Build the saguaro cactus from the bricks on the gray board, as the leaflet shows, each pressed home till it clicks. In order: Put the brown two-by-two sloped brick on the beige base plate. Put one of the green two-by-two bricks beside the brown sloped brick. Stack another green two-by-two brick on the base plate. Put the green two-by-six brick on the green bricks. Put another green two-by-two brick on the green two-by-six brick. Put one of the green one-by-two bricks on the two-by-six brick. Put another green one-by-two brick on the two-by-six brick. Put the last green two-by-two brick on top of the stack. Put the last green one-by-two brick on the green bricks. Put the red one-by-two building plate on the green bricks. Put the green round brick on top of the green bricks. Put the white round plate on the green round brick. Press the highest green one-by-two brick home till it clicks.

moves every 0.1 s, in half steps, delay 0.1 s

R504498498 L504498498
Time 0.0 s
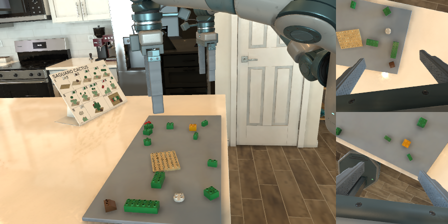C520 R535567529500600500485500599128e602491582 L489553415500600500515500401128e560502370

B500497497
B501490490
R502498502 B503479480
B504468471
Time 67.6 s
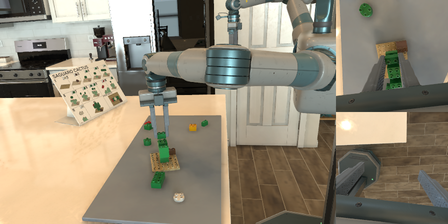C520 R590567657500600500536500593128e674491671 L487609484500600500599500513030e534533414

L502514500
L502510498
L502506498
hold
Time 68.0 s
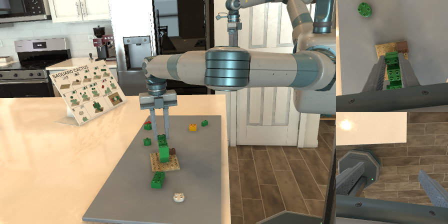C520 R590566657500600500536500593128e674491671 L487611484500600500599500512030e534534414

hold
L502506498
L502508498
L502512498
L501512496
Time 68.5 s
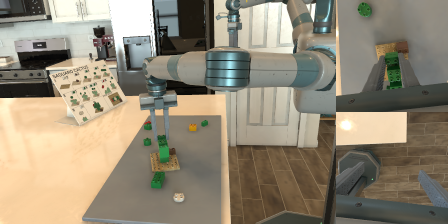C520 R590567657500600500536500593128e674491671 L487612484500600500599500512030e534535414

hold
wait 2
L502504498
L502500500500500500519
L502498500
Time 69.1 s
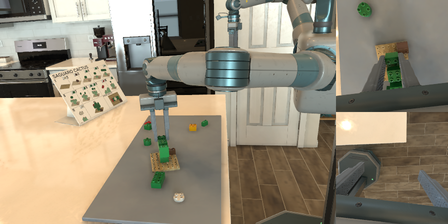C520 R590567657500600500536500593128e674491671 L487612484500600500599500512039e533535414

hold
hold
L504492499
L502480502
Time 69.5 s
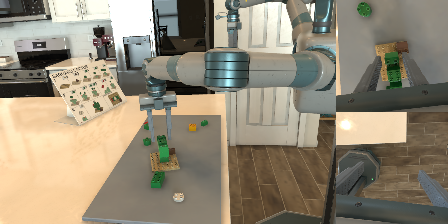C520 R590566657500600500536500593128e674491671 L487612484500600500599500512049e533535414

L501464508
L490454536500504500500e484474534
L481456569500510500500e468468565
L473472602500520500500e452470597
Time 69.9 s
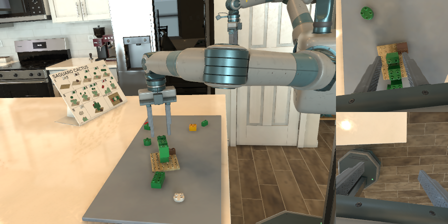C520 R590566657500600500536500593128e674491671 L485606489500600500599500511049e532531418

L467490623500528502500
L465506632500534502500
L465516634502536502500
L465524632502536500500
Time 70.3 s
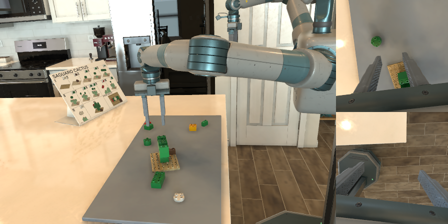C520 R590567657500600500536500593128e674491671 L479606510500600500600500493049e523529437

L465530632502536500500
L465534632500536502500
L466538629500536502500
L467538623500536502500
